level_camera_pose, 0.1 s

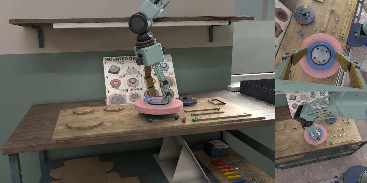R 94 272 1143, 24 97 11, 38 1 -93, 133. Base. Camera 381, -1 21 98, 100 3 0
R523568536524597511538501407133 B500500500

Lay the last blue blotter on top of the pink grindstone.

R524570536524597511538501407130
